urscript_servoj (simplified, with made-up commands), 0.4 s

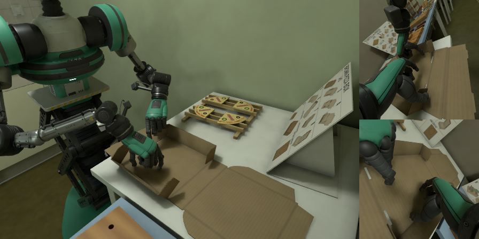R joints 38 22 -46 101 29 -75 18, 492 -17 819, -6 -3 -100, 85 53 -7, 47, tips 14 4 123, 15 89 124, 6 43 74, -10 40 66, -21 39 60. L joints 5 32 -16 125 51 -66 -23, 406 92 840, 10 -15 -98, -57 80 -18, 47, tips 15 -4 123, 15 -89 123, 6 -44 74, -10 -40 66, -21 -39 59. Torso joints 258. Base. Camera 968 -350 1317, -60 62 -50, 74 67 -4
right: servoj([0.6572, 0.3864, -0.8100, 1.7705, 0.5079, -1.3050, 0.3094])
right: rq_move(130)
right: set_thumb([0.014, 0.004, 0.123])
right: set_index([0.015, 0.089, 0.124])
right: set_middle([0.006, 0.043, 0.074])
right: set_ring([-0.010, 0.040, 0.066])
right: set_little([-0.021, 0.039, 0.060])
left: servoj([0.0878, 0.5586, -0.2871, 2.1744, 0.8832, -1.1556, -0.4051])
left: rq_move(129)
left: set_thumb([0.015, -0.004, 0.123])
left: set_index([0.015, -0.089, 0.123])
left: set_middle([0.006, -0.044, 0.074])
left: set_ring([-0.010, -0.040, 0.066])
left: set_little([-0.021, -0.039, 0.059])
set_torso([0.258])
set_base([0.000, 0.000, 0.0000])

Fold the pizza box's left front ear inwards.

right: servoj([0.6646, 0.3744, -0.8206, 1.7362, 0.5193, -1.3163, 0.2978])
right: rq_move(123)
right: set_index([0.017, 0.095, 0.124])
right: set_middle([0.006, 0.043, 0.075])
left: servoj([0.2166, 0.5234, -0.2886, 2.0185, 0.9439, -1.1739, -0.4771])
left: rq_move(131)
left: set_thumb([0.015, -0.005, 0.123])
left: set_ring([-0.010, -0.040, 0.065])
set_base([0.000, 0.000, 0.0003])
